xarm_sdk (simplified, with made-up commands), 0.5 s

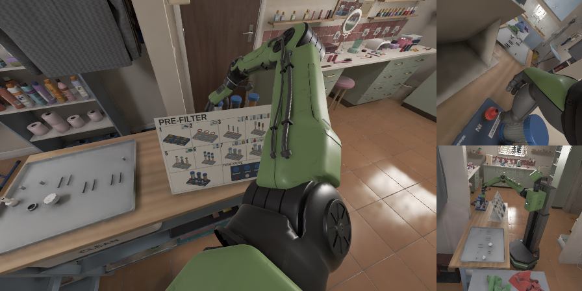R 490 -498 134, 7 -4 -100, 46 89 0, 52, tips 15 13 124, 23 80 126, 6 80 125, -10 41 66. Base. Head -49 48. Camera 102 -59 562, 44 -50 -75, -75 -66 0
arm.set_servo_cartesian([489.5, -498.3, 134.0, -179.9, 4.6, 152.6])
arm.set_gripper_position(461)
arm.move_thumb(14.6, 13.2, 124.2)
arm.move_index(23.4, 80.1, 125.5)
arm.move_middle(6.4, 80.4, 125.4)
arm.move_ring(-9.8, 40.5, 65.8)
base.move(0.0, 0.0, 0.0)
head.move(-48.7, 48.4)

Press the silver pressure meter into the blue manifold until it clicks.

arm.set_servo_cartesian([498.7, -489.1, 136.4, -177.9, 1.2, 146.6])
arm.set_gripper_position(465)
arm.move_thumb(14.7, 12.9, 124.2)
arm.move_index(23.4, 80.3, 125.6)
arm.move_middle(6.4, 80.8, 125.3)
arm.move_ring(-9.8, 40.5, 65.9)
